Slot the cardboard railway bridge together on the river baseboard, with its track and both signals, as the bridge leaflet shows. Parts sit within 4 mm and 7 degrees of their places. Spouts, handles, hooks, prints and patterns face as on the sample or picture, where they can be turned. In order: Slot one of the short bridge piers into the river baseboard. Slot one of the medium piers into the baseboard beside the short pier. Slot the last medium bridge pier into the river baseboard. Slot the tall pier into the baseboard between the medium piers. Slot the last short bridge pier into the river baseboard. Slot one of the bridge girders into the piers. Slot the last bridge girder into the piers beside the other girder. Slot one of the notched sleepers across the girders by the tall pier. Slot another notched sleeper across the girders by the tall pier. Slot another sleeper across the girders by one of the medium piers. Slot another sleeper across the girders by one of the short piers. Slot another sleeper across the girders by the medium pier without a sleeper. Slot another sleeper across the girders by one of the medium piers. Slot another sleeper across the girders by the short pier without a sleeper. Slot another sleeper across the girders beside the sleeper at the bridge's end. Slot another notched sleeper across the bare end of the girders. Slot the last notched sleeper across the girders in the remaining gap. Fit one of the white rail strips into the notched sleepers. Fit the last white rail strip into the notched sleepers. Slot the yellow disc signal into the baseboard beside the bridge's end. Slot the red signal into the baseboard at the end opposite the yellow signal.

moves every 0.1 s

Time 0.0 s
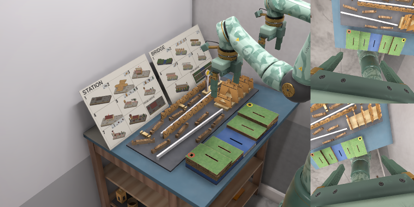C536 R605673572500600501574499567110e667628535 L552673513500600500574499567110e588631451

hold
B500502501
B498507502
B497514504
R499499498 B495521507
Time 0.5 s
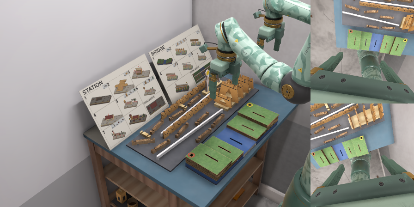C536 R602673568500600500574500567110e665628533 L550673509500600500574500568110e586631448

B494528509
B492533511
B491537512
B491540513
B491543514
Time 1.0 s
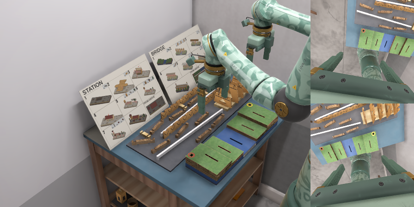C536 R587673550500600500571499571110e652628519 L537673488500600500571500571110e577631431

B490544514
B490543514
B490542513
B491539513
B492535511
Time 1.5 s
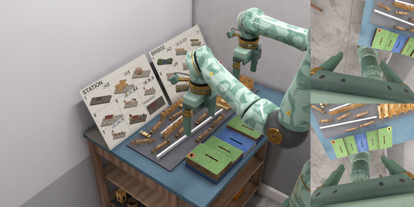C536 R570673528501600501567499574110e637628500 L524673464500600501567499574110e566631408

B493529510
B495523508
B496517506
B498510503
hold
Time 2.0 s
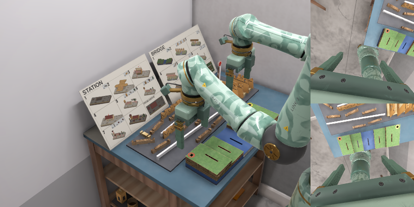C536 R563673518501600501566499575110e630628490 L519673453500600501566499576110e562631396

hold
hold
hold
hold
hold
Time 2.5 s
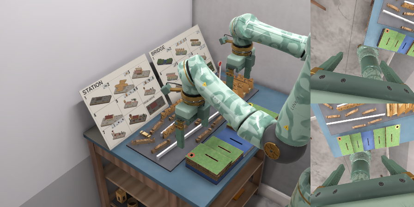C536 R564673518500600501566499575110e630628490 L519673453500600500566499576110e562631397

L499499502
L495496509502502502500e490498497
L489492517505503505500e478496492
L484489523507505507500e466492489
L481488524508506507500e457487486
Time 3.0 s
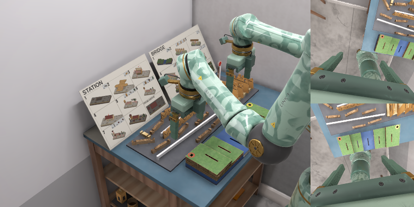C536 R564673519500600501566499575110e630628490 L514670461493599508570499572110e553629395

L480489522508507507500e449481482
L479493514506506506500e445474478
L478499502504504505500e445468474
L476504488503501503500e449462471
L474507475502498501500e455459468
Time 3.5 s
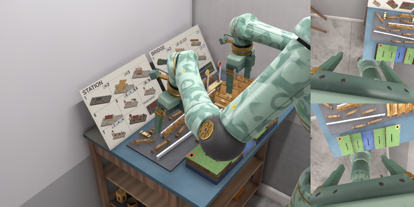C536 R564673519500600501566499575110e630628490 L503669463485598516574500567110e526615384

L472508465500495499500e463458469
L472508461499493499500e472462472
L475505463500493499500e480468476
L482503470500494499500e487476481
L490501481500496499500e493485489
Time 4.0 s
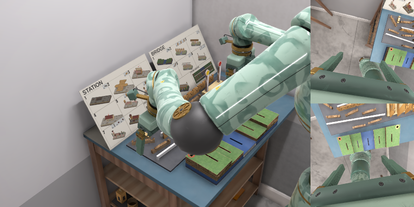C536 R564673518500600501566499575110e630628490 L489673446485598514566500575110e511597371

L496500492
L499500498
hold
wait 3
L501499500
L502499501
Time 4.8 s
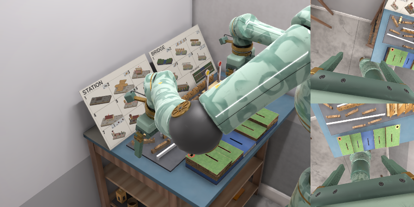C536 R564673518500600501566499575110e630628490 L489673445485598513566500575110e511595370

hold
hold
hold
hold
R496500501500498501500
R490500502500494503500e500498515
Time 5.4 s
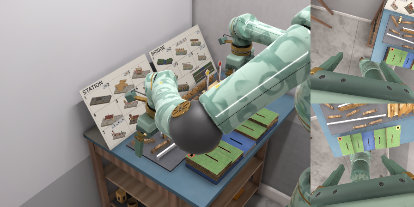C536 R562673519499600501564500577110e629627490 L489673445485598513566500575110e511595370

R484500503500490505500e501495527
R481502506499487506500e501492537
R483506511498485505500e501487546
R490510519498484504500e503482554
R500513530498486503500e507475558
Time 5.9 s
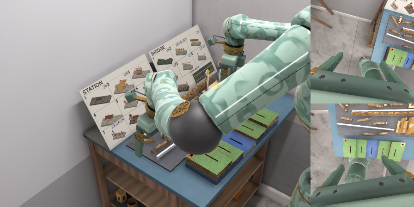C536 R555676525492600498542505590110e631622511 L489673445485598513566499575110e511595370

R512515544498491501500e511469559
R524514561498497500500e515463559
R535510576499503500500e520458556
R543504587501508501500e524456550
R548496593503512502500e526457541
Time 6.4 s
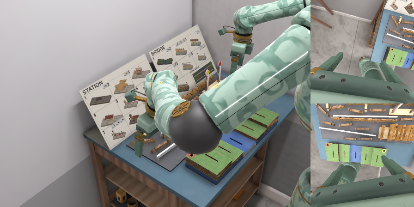C536 R572682562491600498544506589110e640602540 L489673445485598513566500575110e511595370

R550489592505515503500e527460532
R550484585507515504500e526464525
R545483571507514505500e523471519
R536484554506511504500e519478512 L500500499
R524488534504507502500e512486507
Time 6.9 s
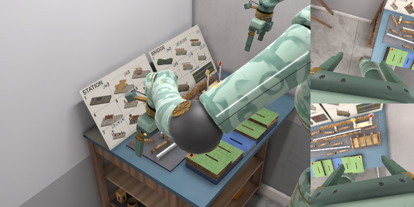C536 R597674598485598512564501577110e653585551 L489673445485598513566500575110e511595370

R512494516502504501500
R503498504
hold
hold
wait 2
R500500500
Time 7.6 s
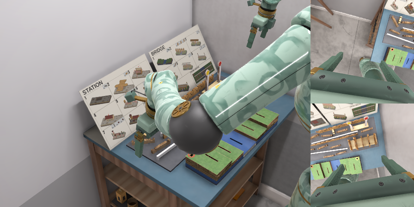C536 R598673601485598513566500575110e655584552 L489673445485598513566500575110e511595370

R500504500e501507498 L500503500e501505501
R500510500e502517497 L500510500e502513500
R501517499e503525497 L501517499e502521500
R501522500e503529496 L501522499e503525500
R500527500e500532495 L500526500e503527501
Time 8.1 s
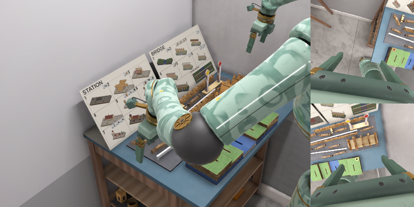C536 R599680600485598513566500575110e655593551 L489680445485598513566500575110e512603370

R500526500e499531496 L500526500e503527502
R500523499e501527497 L500523500e502524501
R500518500e502523499 L500519500e501521500
R500518500e502523499 L500519499e501522500
R501520500e502524499 L500519499e501522500
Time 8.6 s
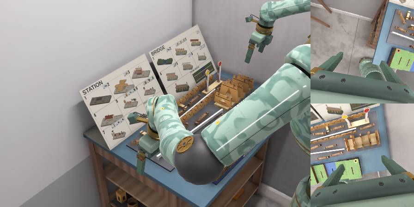C536 R598692601485598513566500575110e655608549 L489692445485598513566500575110e513616370

R500520500e501524499 L501520500e501522500
R500521500e501525498 L501521500e501523501
R500521499e501525498 L500521500e501523501
R500520499e501525499 L500520500e501522500
R500519500e501524499 L500519500e501522500
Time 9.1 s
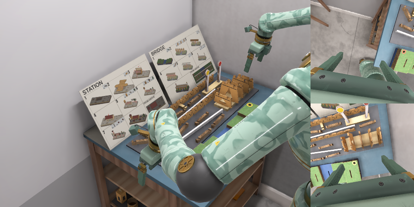C536 R598703601485598513566500575110e656621548 L489703445485598514566499575110e513628370

R500519500e502524498 L500518499e501522500
R500515500e504523499 L501514499e500520499
R500508500e504517499 L501508500e499515499
Re503508499 L500502500
hold
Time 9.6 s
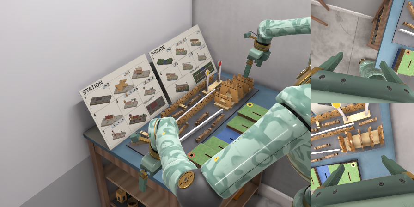C536 R598710601485598513566500575110e657631548 L489709445485598513566500575110e513636369

hold
hold
hold
R500499500
hold
hold
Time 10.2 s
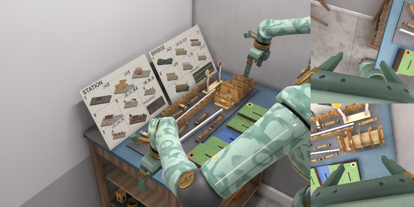C536 R598709601485598513566500575110e657630548 L489709445485598514566500575110e513636369

Re503504501 Le499504499
Re505505502 Le498506499
Re506506503 L500499500e497506498
Re505505503 Le497505498
Re505506503 Le497506498
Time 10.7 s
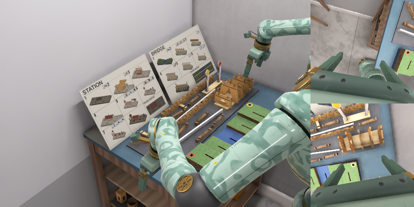C536 R598709601485598513566500575110e659633549 L489709445485598514566499575110e512639368

Re506507503 Le497507498
Re506508503 Le496508498
R500499500e506509504 Le496509498
Re506509504 L500499499e496510497
Re507510504 Le495511498
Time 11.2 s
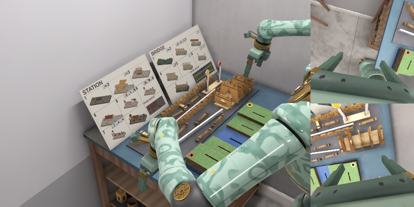C536 R598709601485598513566500575110e662637551 L489709445485598513566500575110e510643367

Re507511504 Le495511498
Re506511504 L500499500e494511498
Re506511505 Le494511499
Re506512505 Le494512499
R500499499e506512505 Le494513499
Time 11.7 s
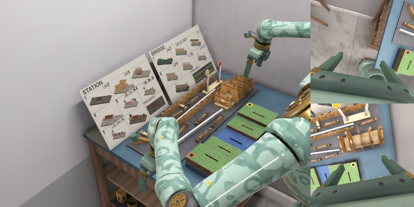C536 R598709601485598513566500575110e665643553 L489709445485598513566500575110e507649366

Re505512505 L501499500e494513499
Re504513504 Le494512499
Re504512504 Le494511500
Re504512504 Le494511500
Re503512504 Le493511500
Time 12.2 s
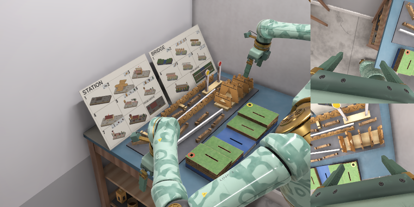C536 R598709601485598513566500575110e668650555 L489709445485598513566500575110e504655365

Re503512504 Le493512500
Re503512504 Le493512501
Re502513504 Le493512501
Re502513504 L501500500e493512501
Re502513504 Le493512501
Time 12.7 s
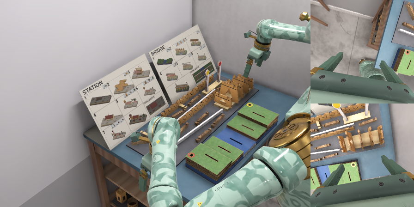C536 R598709600485598513566500575110e669656557 L489709445485598513566500575110e501662365

Re501513504 Le493511501
Re501513504 Le493511501
Re501513504 Le493512502
Re500514504 Le493512502
R500500500e500514504 Le493511502
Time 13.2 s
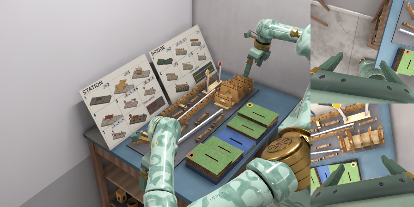C536 R598709600485598513566500575110e670663560 L489709445485598513566500575110e497668366

Re500513504 L501501499e493511502
Re500513504 Le493511503
R501500500e499512504 Le494510503
Re499511503 Le495508503
R500500500e499509503 L500500500e495506502
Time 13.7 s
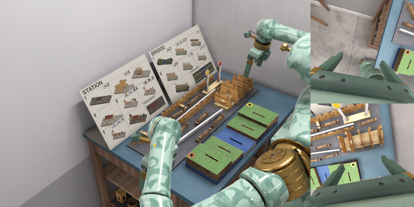C536 R598709601485598513566500575110e670670562 L489709445485598513566500575110e494673367

Re499508503 Le496506502
Re499507502 Le497506502
Re499506502 Le497505502
hold
Re499504501 Le498503501
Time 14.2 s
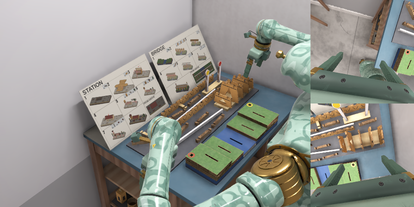C536 R598709600485598513566500575110e670673563 L489709445485598513566500575110e492676368

R500501500 L500501500
hold
R501500500
L501500499
hold
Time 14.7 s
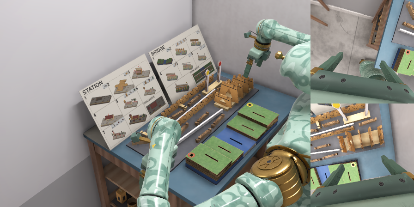C536 R599709601485598513566500575110e670674563 L489709445485598513566500575110e492676368

hold
hold
R500498505501500500460
R500496511501500501460
R500498522501500502460
R500503532502500502460
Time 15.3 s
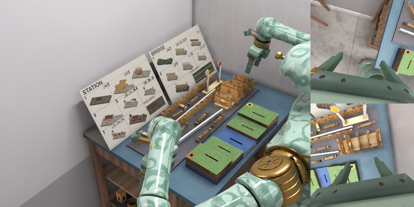C536 R599709606484598514566500575064e668674563 L489709445485598513566500575110e492676368

R500510540503500503460
R500515544504500504485
R501519545505500505500
R501521544505500505500
R500524537505500504500
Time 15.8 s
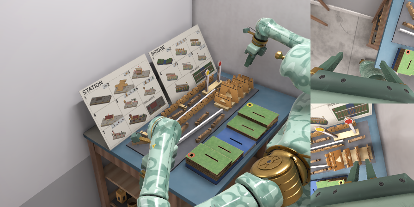C536 R600717628477595519566500575020e660679565 L489709445485598513566500575110e492676368

R500525527504500503500
R501521516
R501515507502501501500
R500508502
R500503500
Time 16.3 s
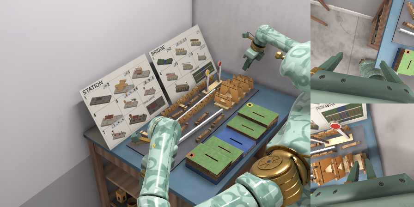C536 R600726636475594523566499575020e656683565 L489709445485598513566500575110e492676368

hold
hold
R500505498
R500512497500499500500
R500521498
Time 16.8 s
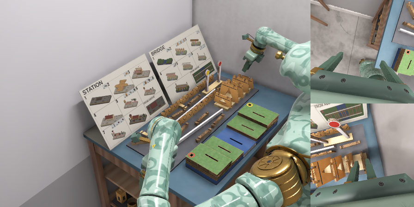C536 R600729635475594523566499575020e656684564 L489709445485598513566500575110e492676368

R501528499
R500532499
R500531499
R500522500
R500512500
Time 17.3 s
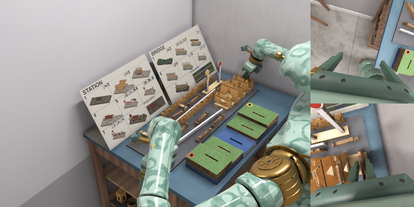C536 R600744635475594523566499576020e655690563 L489709445486598513566500575110e492676368

hold
hold
hold
R501499500500500500481
hold
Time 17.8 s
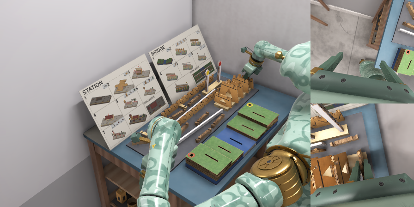C536 R600745635475594523565499576005e655690563 L489709445485598513566500575110e492676368

hold
R500500499
hold
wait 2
R500493500
R500484500
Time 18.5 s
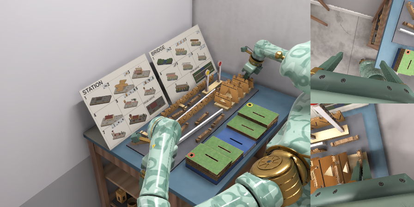C536 R600743635475594523565499576005e655690563 L489709445486598513566500575110e492676368

R500471500
R501461499499500500500
R501453493498500501500
R501451484498500502500
R503458470497501503500
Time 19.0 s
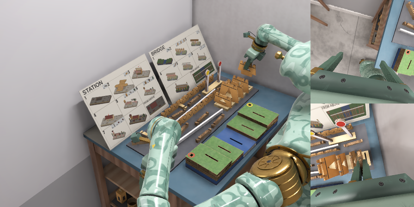C536 R600721631473594522566502575005e660683564 L489709445486598513566500575110e492676368

R504470456495501504500
R504483446494500504500
R504492442494500504500
R504498441493501504500
R504503441493501504500
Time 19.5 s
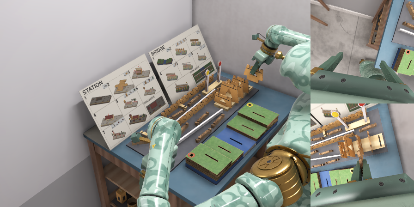C536 R601715602466593515567513573005e679673558 L489709445486598513566500575110e492676368

R504507442493501504500
R504511442494500505500
R504514442494500505500
R504517444494501504500
R503521452495501503500
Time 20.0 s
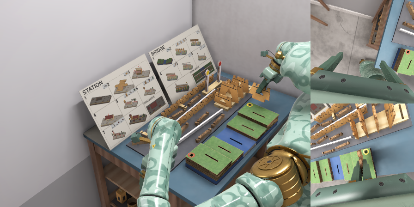C536 R601722573459591507567524571005e691658551 L489709445485598513566500575110e492676368

R503523462496500502500e504496496
R502521477
R501516490499500501500
R500510497
hold
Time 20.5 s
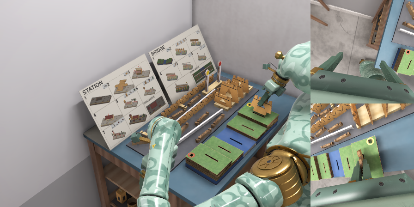C536 R601730565458590505566527570005e692658550 L489709445485598513566500575110e492676368

hold
R501499500
hold
R500502499
R498504499
R498505499
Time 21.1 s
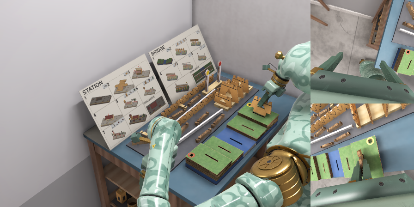C536 R601731565458590505566527570005e692659550 L489709445485598513566500575110e492676368

R498505499501500500500
R500504500
R502502501
R503501503
R503501503502500498500
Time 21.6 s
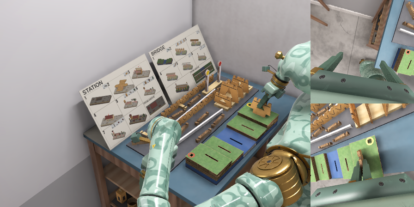C536 R601733565458590505566527570005e692660551 L489709445485598513566500575110e492676368

R502502502504500496500
R501502501506500495500
R500503501507500494500
R499502501507500493500
R500503500507500493500
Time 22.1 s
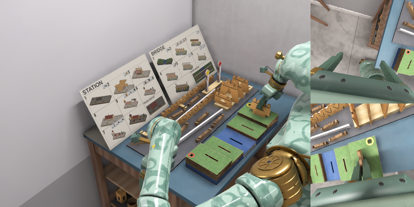C536 R600734565465593513568515572005e689664553 L489709444485598513566500575110e492676368

R500503499507500495500
R501503498506500495500
R501503497506500495500
R501504497505500495500
R501506498
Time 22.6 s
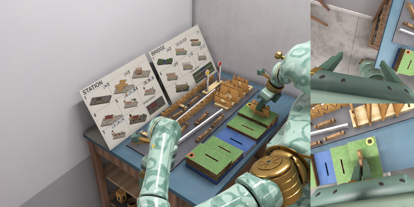C536 R600735564473593523569502573005e686671555 L489709445486598513566500575110e492676368

R501507499
R501508499500500499500
R501508499501500498500
R500508499
R500507499
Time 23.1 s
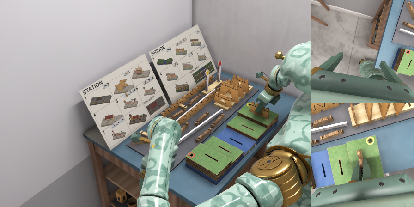C536 R599737563475594525569499573005e684674556 L489709445485598513566500575110e492676368

hold
hold
R501504500
R501501500500500500515
R501500500
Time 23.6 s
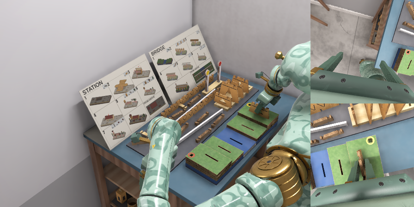C536 R599737563475594525569499573020e684673556 L489710445486598513566500575110e492676368

hold
hold
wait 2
R500493500
R500485500
R500474501
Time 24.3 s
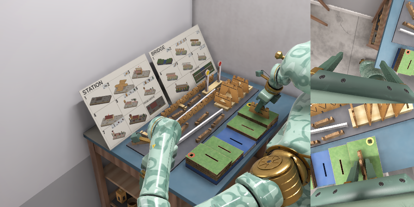C536 R599734564475594525569499573020e684672556 L489709445485598513566500575110e492676368

R500466505
R497466519499499499500
R494471535498499497500
R492481545497499497500
R492489549497499497500
